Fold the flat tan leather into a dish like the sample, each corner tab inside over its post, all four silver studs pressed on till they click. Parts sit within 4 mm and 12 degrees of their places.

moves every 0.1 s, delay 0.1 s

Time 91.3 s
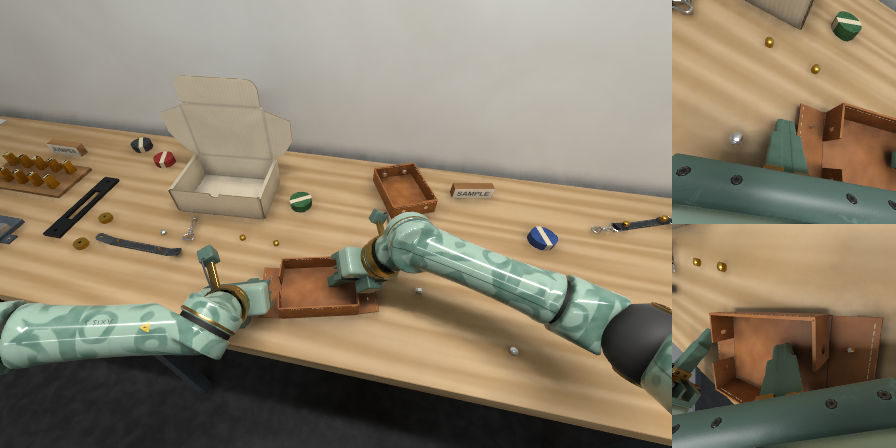C548 R498637332443580517581552528000e590588282 L460636333503570571599489506000e392577277 E500548

L507495501
L507492501
L510489501e505497507
L513488501e507497509
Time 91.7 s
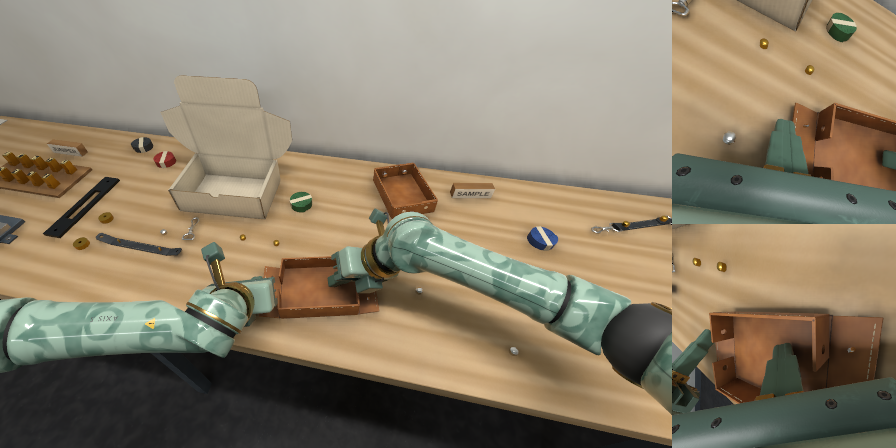C548 R498637332443580517581551528000e590588282 L462634333503570571599490507000e394577279 E500548

L516489501
L517492502
L514494502
R500506499 L511496501
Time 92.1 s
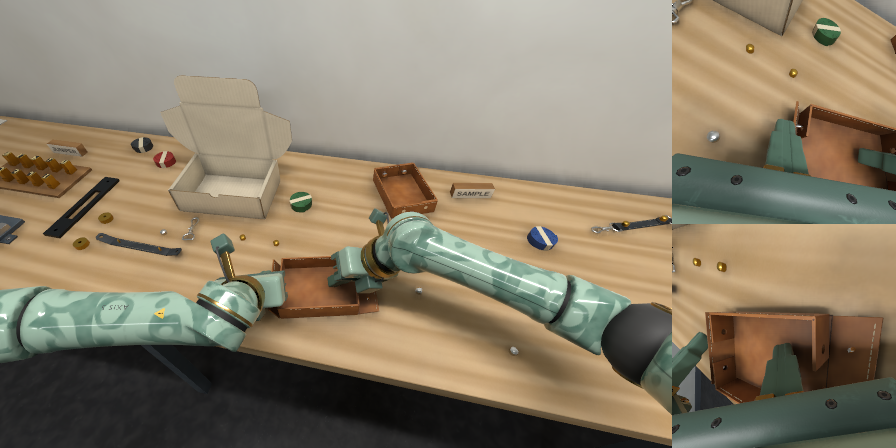C548 R498637331443580517581552528000e590588282 L468629333503571571599489506000e397577282 E500548

R501501499 L505497501
R501495499 L500497500
R501483499 L496491500
R503472500501502499500 L496486499499501499500
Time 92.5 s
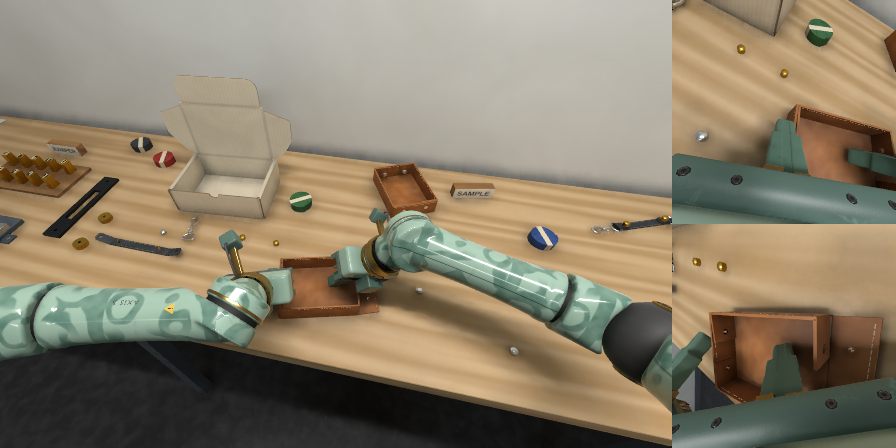C548 R498635331443581516581551528000e591586283 L470628333503571571599489506000e398577282 E500548

R510473501506505496500 L502485500495505495500
R518480503510508493500 L509488500490509492500
R528490504515513489500e514501490 L517494499486513488500
R535497505520516487500e513508485 L523500498482516485500
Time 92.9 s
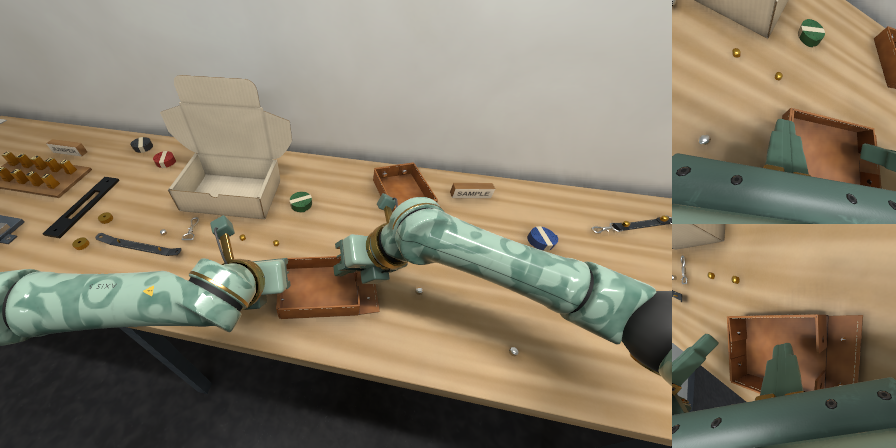C548 R504625332451582530587542525000e596584282 L472623333515576563598481499000e393570283 E500548

R538501505522517486500e511512482 L525502498480517484500
R538502505521517486500 L524503498481517484500
R533507503517515488500 L520508498484514486500
R525512502513511491500 L515513498488511489500
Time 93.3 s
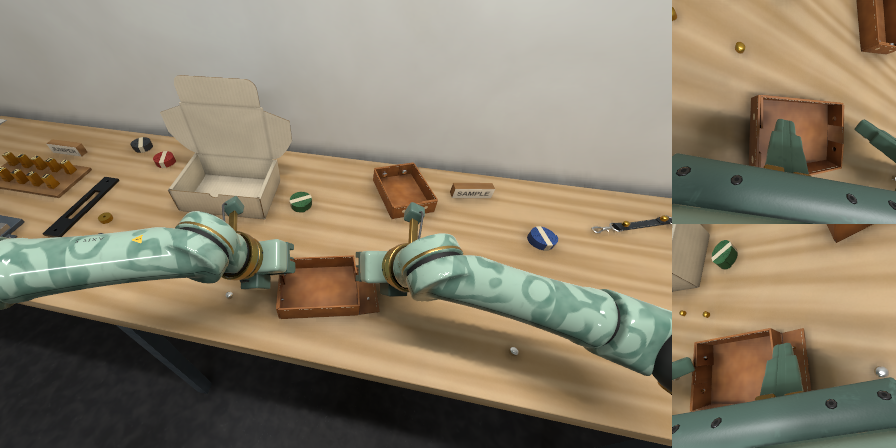C548 R519626334478576562598518512000e600589275 L482624333545582534589457485000e393564285 E500548

R515515501508506494500 L509514499494506493500
R507513500 L504513499498502497500
R502508499 L501508498
L500503499
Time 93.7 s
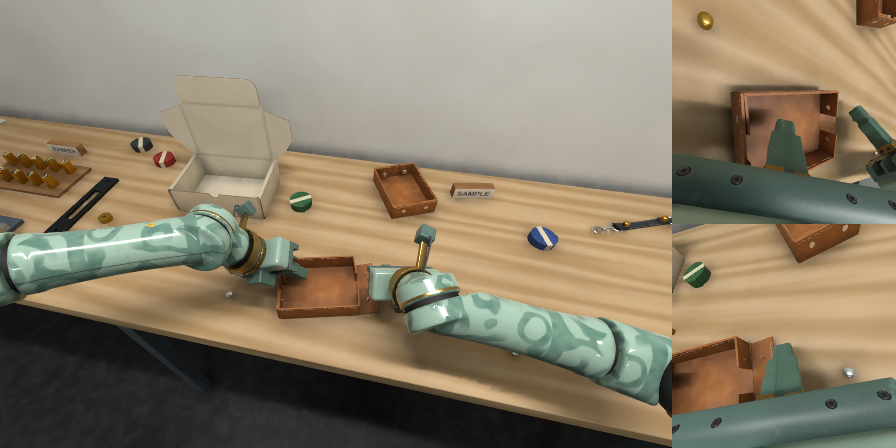C548 R525631335488570570599511506000e600591272 L485629332554580524584449482000e394567286 E500548

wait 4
L500499499
hold
hold
hold
L501503499499501500500
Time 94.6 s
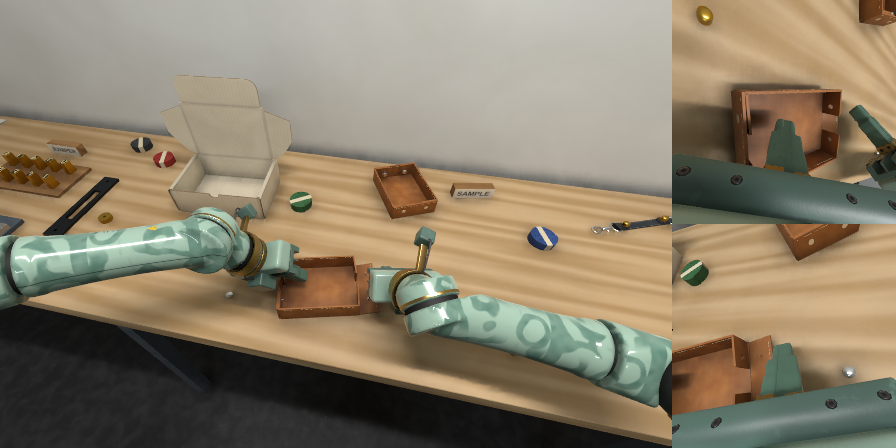C548 R525631334488571570599511506000e600591272 L485629332554580524584449482000e394567286 E500548

L501507499
R500502499 L501512498
R500505499 L501514498
R500509499 L501514499
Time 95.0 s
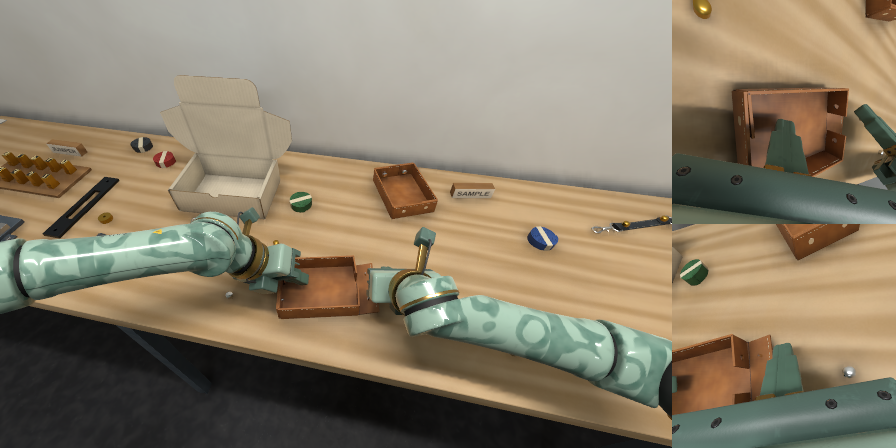C548 R525632334488571570599511506000e600591272 L486634332554581523584449482000e396569286 E500548

R499512499501500500500 L501511500500500501500
R498511498 L500508499
R497508499 L500508499
R495503500
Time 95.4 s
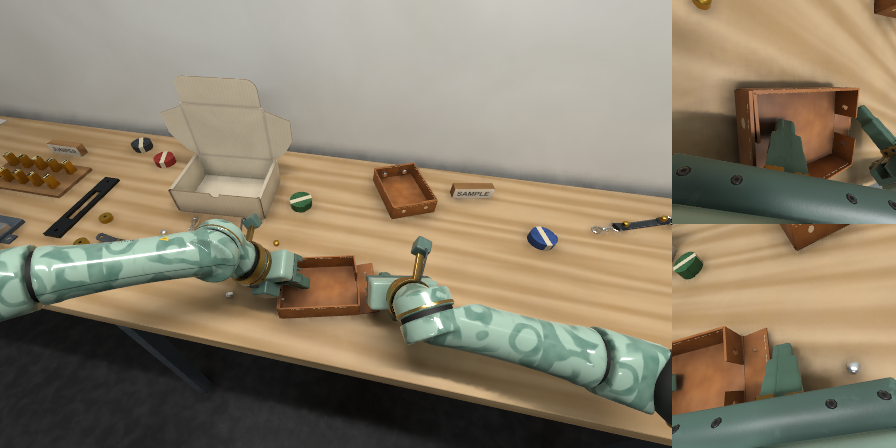C548 R524637334488570570599510506000e599593271 L486636332554581523584449482000e396570286 E500548

R494500500
R494497501
R493494501
R492490500
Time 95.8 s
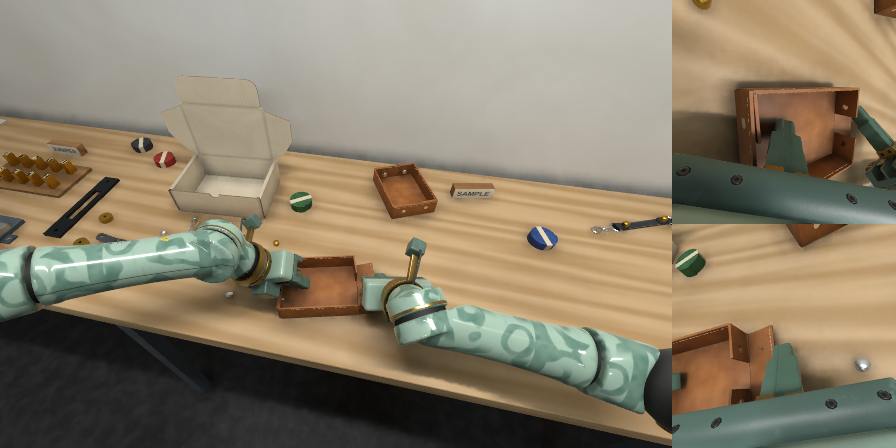C548 R522636334489570570599510506000e597594272 L486636332554581523584449482000e396570286 E500548

R489488500
R486488499
R483490499500500501500
R483494499
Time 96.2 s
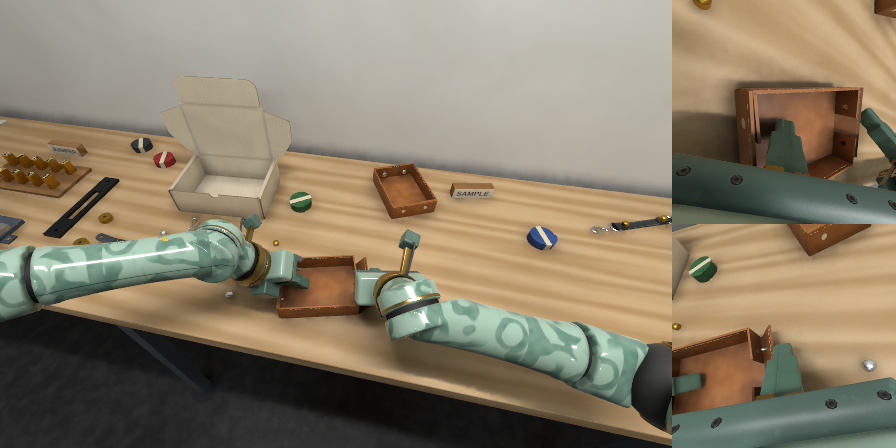C548 R517631334489570570599510505000e593595274 L486636332554581523584449482000e396570286 E500548

R487495500 L500506499
R492497500 L500503499
R496498501 L500499499
R501494501 L500488499
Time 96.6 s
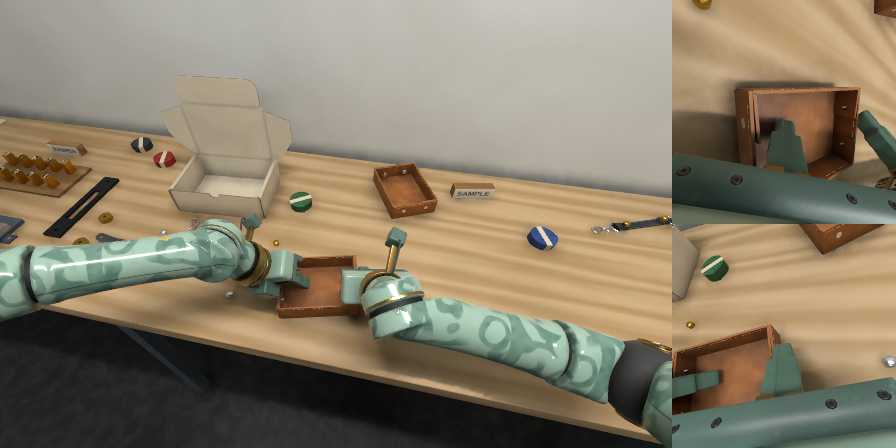C548 R513630333489570570599510505000e589596274 L486635332554581523584449482000e396570286 E500548

R506488499 L500476499
R512482494501498501500 L498464499501499500500
R515480489503495501500 L495461497503498502500
R519489483505492502500 L488466494507496505500
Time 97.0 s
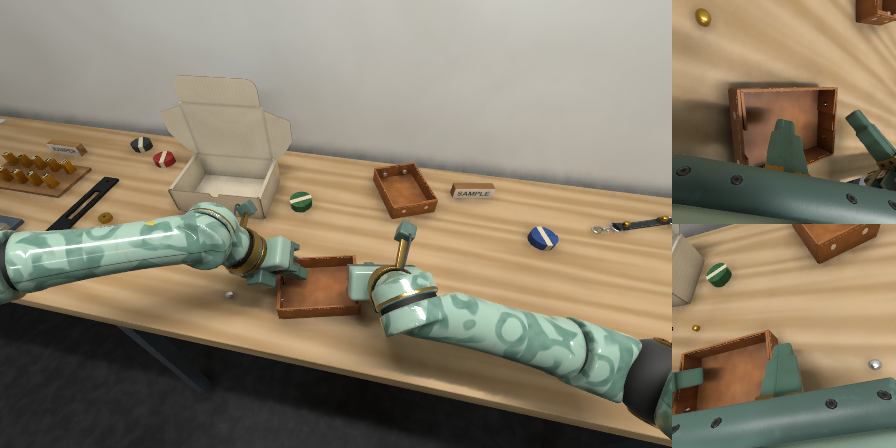C548 R517623331486569571599512509000e595593273 L485623331553581525585450482000e393563286 E500548

R521501479506491502500 L479476491511492509500
R517508481505492502500 L469491487515488512500
R511510487503495501500 L463504484519485515500
R505507494501497501500 L458512482521484516500
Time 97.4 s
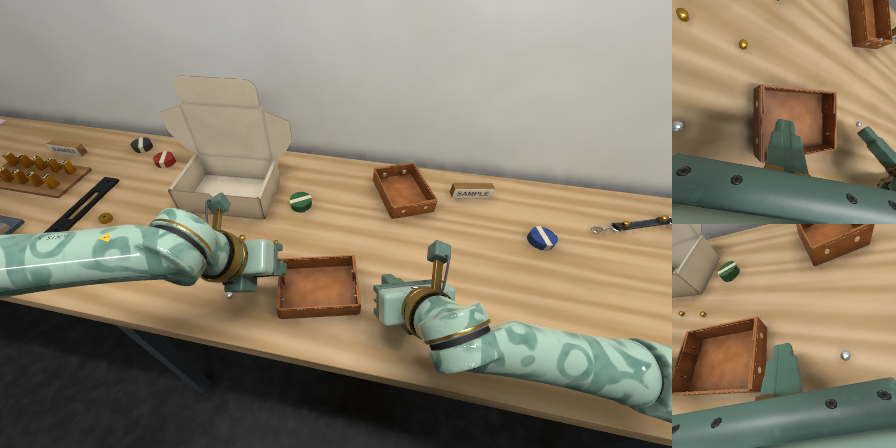C548 R524625324476563574597513520000e608589266 L473618326533581549594469488000e386562280 E500548

L457516480522483517500
R500500500500500500500 L459518480522483516500
L462519480521485515500
L470515484516488512500
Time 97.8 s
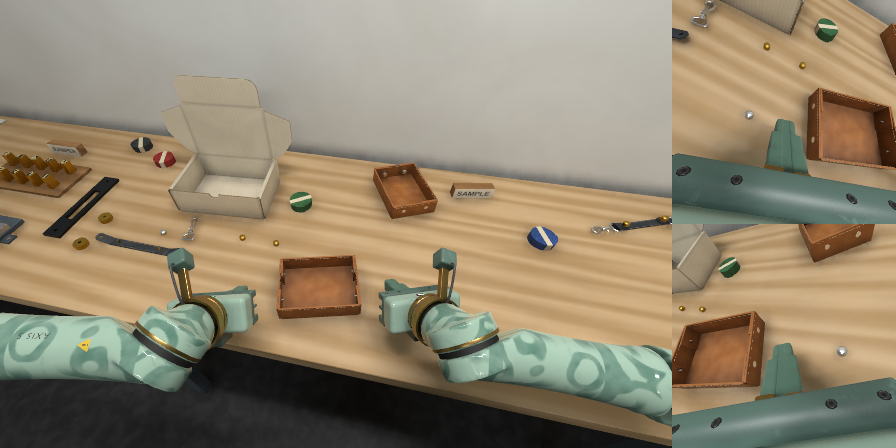C548 R525626324475563574597513521000e609589265 L455625318501565576600493505000e385574271 E500548

L480511488510492508500
L491506494505496505500
L497503498
hold
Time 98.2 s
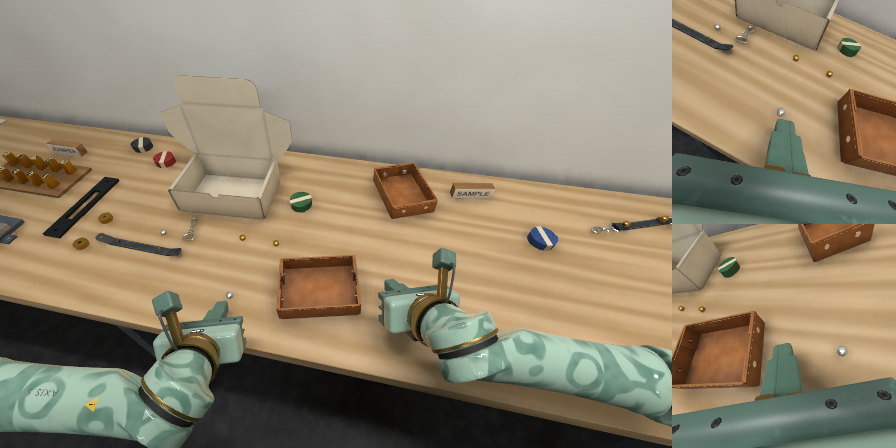C548 R525626324475563574597513521000e609589265 L450628315491558581599500511000e385579267 E500548

hold
L500500499
hold
R500501500500500500540 L500500499500500500536
R500505499500500500540
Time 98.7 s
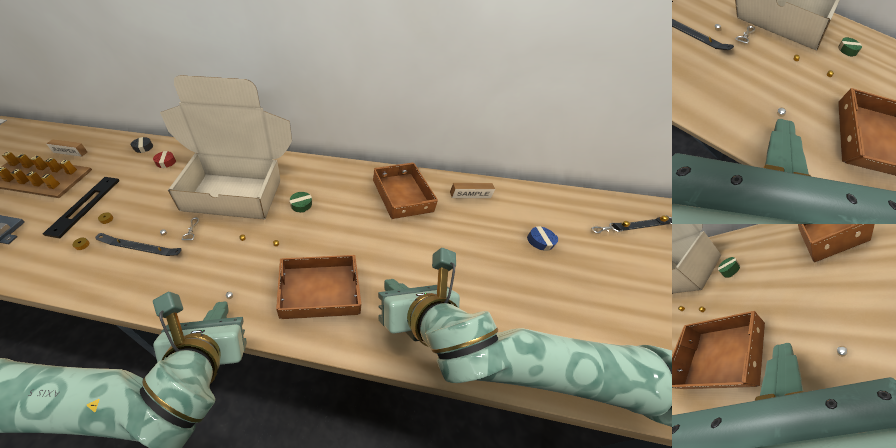C548 R525626324475563574597513521015e609589265 L450628315490558581599500512018e385580267 E500548

R498510499500500500539 L500500501
R496514499 L499501504
R495514499 L498504508
R493512499 L497507514
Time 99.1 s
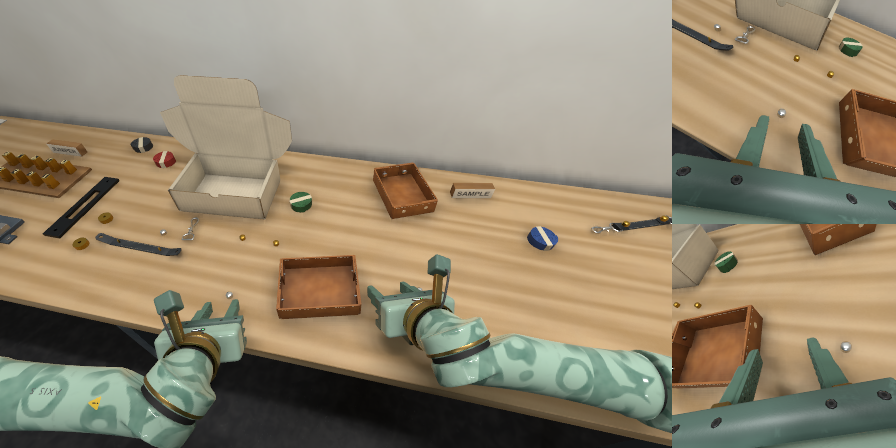C548 R523631323475563574597513521054e607591264 L450629317490558581599500512036e385579267 E500548

R493508499 L496509518
R494505499 L496510519
R495502499 L497510516
R497501499 L499510511
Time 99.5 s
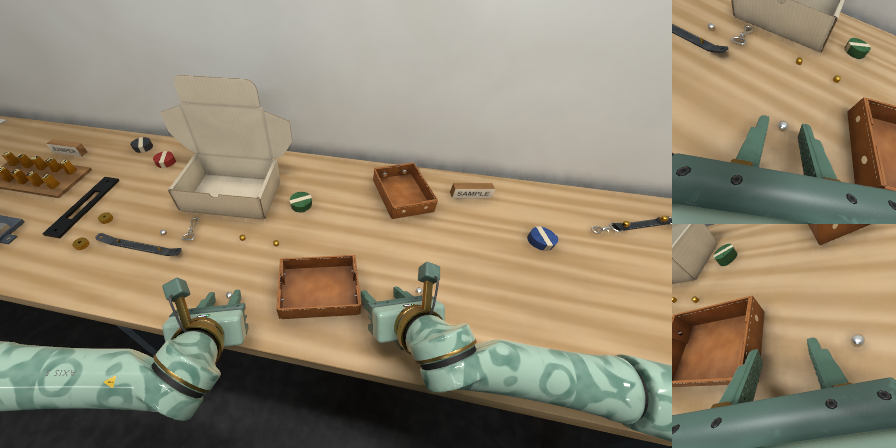C548 R521634323475563574597513521054e605593264 L448633325490558581599500512036e386578270 E500548

R498500500 L499508507
R499500500 L500506504
L500504502
hold
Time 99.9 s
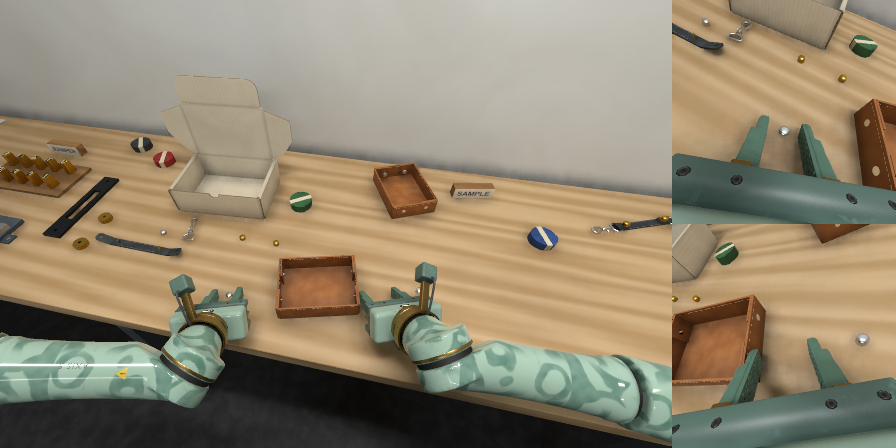C548 R520634323475563574597513521054e604593265 L448636327490558581599500512036e387578271 E500548

hold
L500500500
Le501498503
hold
hold
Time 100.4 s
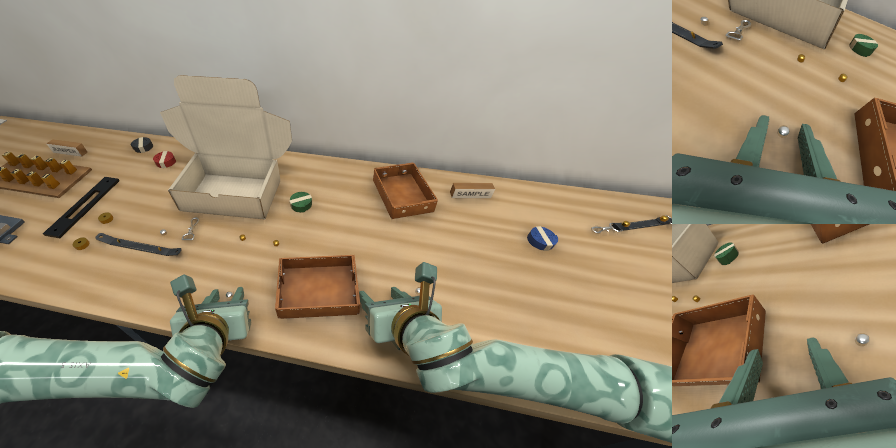C548 R520634323475563574597513521054e604593265 L448636327490558581599500512036e387578271 E500548

hold
L500500499500499500464
hold
hold
hold
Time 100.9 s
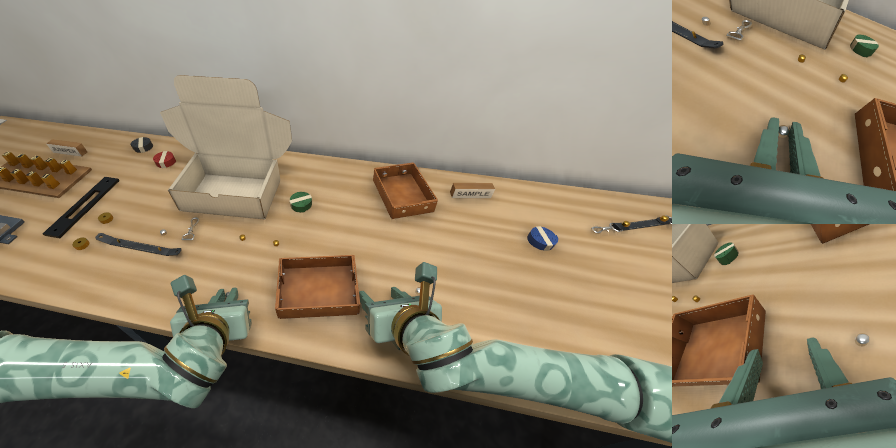C548 R520634323475563574597513521054e604593265 L448636327490558581599500513012e388578271 E500548

L500498500
L500495500
L501489500499500499500
L502484500498499497500
L506482500495495494500
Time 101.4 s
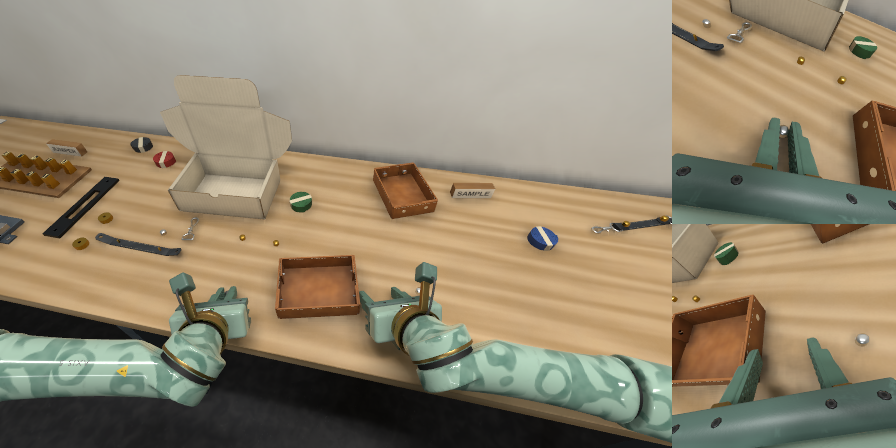C548 R520634323475563574597513521054e604593265 L448633327490559580599499513012e387576271 E500548

L513485501491490489500
L518488501488486485500
L521491500485484483500e514502515
L522493499484483481500e515500516
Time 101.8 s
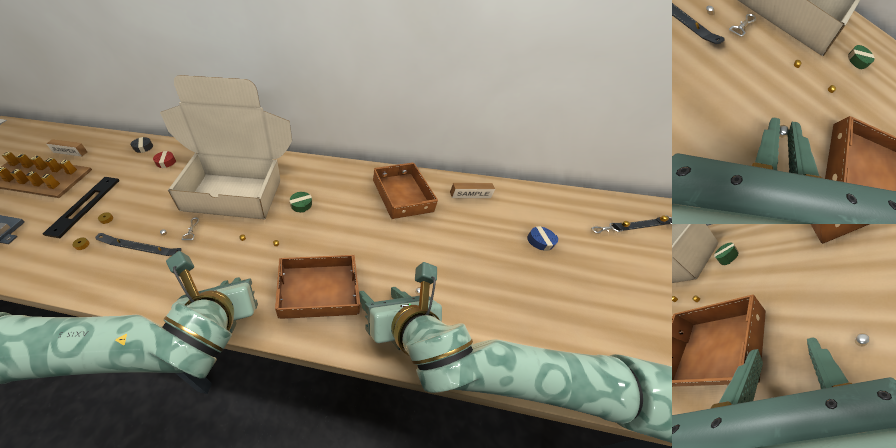C548 R520634323475563574597513521054e604593265 L454627327490571570595485529012e391577276 E500548

L523493499483483480500
L522493499483483480500
L521491498484483481500
L521491497484483481500
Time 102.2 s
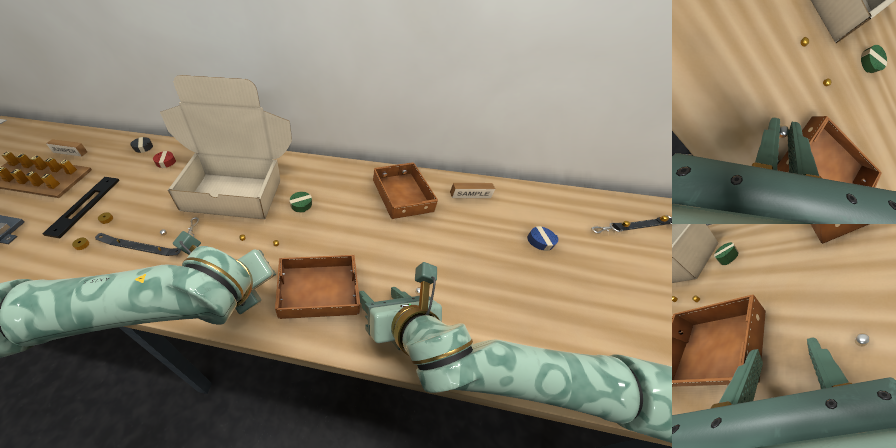C548 R520634323475563574597513521054e604593265 L463624327498587549577471557012e396577281 E500548

L521491497483483480500
L521490497483483480500
L522490497484482480500
L524492497484482480500
